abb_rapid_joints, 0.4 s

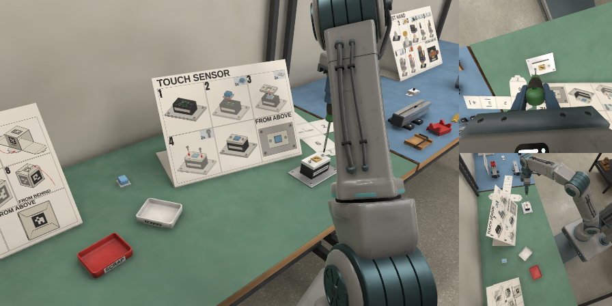R joints 42 36 -31 73 19 75 130, 349 -512 238, 1 0 -100, 39 92 0, 31. Torso joints 459. Base. Camera 29 374 636, 50 -67 -54, -79 -61 2
MoveAbsJ [42.2,36.2,-30.9,73.5,18.7,74.7,129.9], vmax, fine, tool0;
g_MoveTo 31.3;
Set_torso [459.3];
Set_base [0.0,0.0,0.0];

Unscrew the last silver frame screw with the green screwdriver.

MoveAbsJ [37.7,38.3,-39.1,73.2,23.9,76.6,164.0], vmax, fine, tool0;
g_MoveTo 25.9;
